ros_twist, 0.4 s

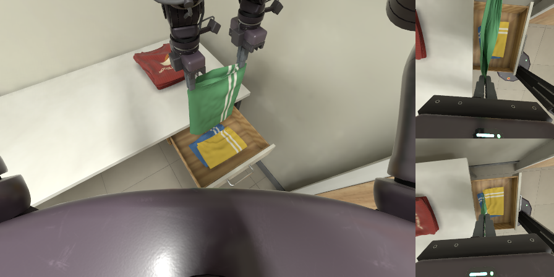R 608 -115 1132, 0 0 -100, -85 -53 0, 3. L 501 54 1131, 0 1 -100, -85 -52 0, 3. Base. Head 0 62. Camera 121 0 1488, 47 0 -88, 0 -100 0

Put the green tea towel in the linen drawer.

right_twist: {linear: {x: 0.001, y: 0.001, z: -0.095}, angular: {x: 0.00, y: 0.00, z: 0.00}}
right_gripper: {position: 0.000}
left_twist: {linear: {x: 0.000, y: 0.001, z: -0.093}, angular: {x: 0.00, y: 0.00, z: 0.00}}
left_gripper: {position: 0.000}
cmd_vel: {linear: {x: 0.000, y: 0.000}, angular: {z: 0.000}}
head: {pan: 0.00, tilt: 0.00}
